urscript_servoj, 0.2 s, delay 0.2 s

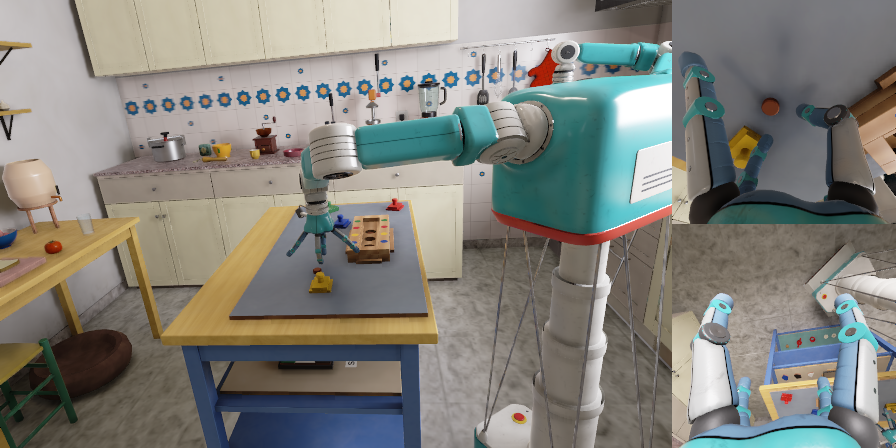R joints 74 95 -52 120 111 -98 -44, 349 -380 311, 0 0 -100, 0 100 0, 126, tips 0 -73 123, 72 0 123, 0 72 123, -72 0 123. L joints 51 83 -70 93 -90 68 -14, 420 499 60, 0 0 -100, 82 -57 0, 41, tips 0 27 123, 92 0 112, 0 -27 123, -95 0 109. Torso joints 522. Base. Camera -527 936 518, 84 -43 -34, -48 -87 -9
servoj([1.2831, 1.6522, -0.9058, 2.1002, 1.9316, -1.7147, -0.7623]) # right
rq_move(0) # right
set_thumb([0.000, -0.073, 0.123]) # right
set_index([0.072, 0.000, 0.123]) # right
set_middle([0.000, 0.072, 0.123]) # right
set_ring([-0.072, 0.000, 0.123]) # right
servoj([0.8902, 1.4543, -1.2210, 1.6293, -1.5688, 1.1815, -0.2385]) # left
rq_move(173) # left
set_thumb([0.000, 0.027, 0.123]) # left
set_index([0.092, 0.000, 0.112]) # left
set_middle([0.000, -0.027, 0.123]) # left
set_ring([-0.095, 0.000, 0.109]) # left
set_torso([0.522])
set_base([0.000, 0.000, 0.0000])

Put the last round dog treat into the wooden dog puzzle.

servoj([0.8518, 1.4428, -1.2278, 1.5587, -1.5623, 1.1401, -0.3089]) # left
set_thumb([0.000, 0.026, 0.123]) # left
set_index([0.096, 0.000, 0.109]) # left
set_middle([0.000, -0.028, 0.123]) # left
set_ring([-0.096, 0.000, 0.109]) # left
set_base([0.000, 0.000, 0.0003])
